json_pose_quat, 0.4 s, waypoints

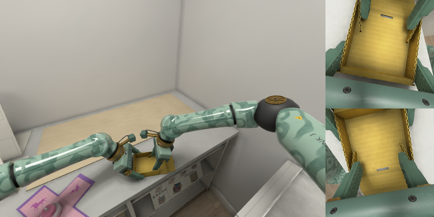R 505 -40 32, 1 33 -94, 100 -1 0, 59. L 507 23 16, -1 -62 -79, -100 1 0, 98. Base. Camera 179 -16 530, 81 -15 -56, -18 -98 0
{"right": {"position": [0.505, -0.040, 0.032], "rotation": [0.118, -0.700, -0.693, -0.122], "gripper": 0.059}, "left": {"position": [0.507, 0.023, 0.016], "rotation": [0.232, 0.664, -0.673, 0.229], "gripper": 0.098}, "base": [0.000, 0.000, 0.000]}

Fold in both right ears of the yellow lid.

{"right": {"position": [0.505, -0.047, 0.059], "rotation": [0.121, -0.701, -0.693, -0.121], "gripper": 0.040}, "left": {"position": [0.507, 0.022, 0.013], "rotation": [0.231, 0.664, -0.673, 0.228], "gripper": 0.094}}
